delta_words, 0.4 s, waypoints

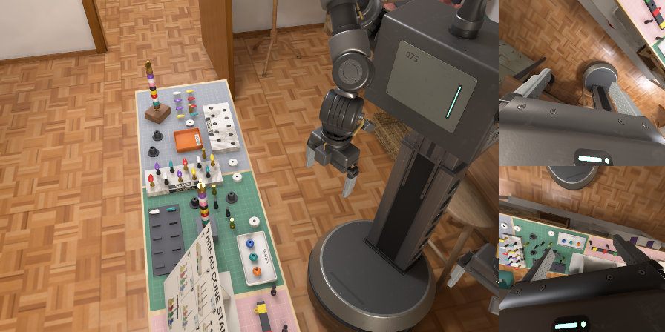R 187 790 683, 0 100 0, 63 0 -78, 110. L 425 758 347, 0 100 0, -63 0 78, 110. Camera 1160, 0 74 67, 100 0 0

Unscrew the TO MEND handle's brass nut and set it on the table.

R left 23 down 6 away 7 cw 21 close 40 L right 0
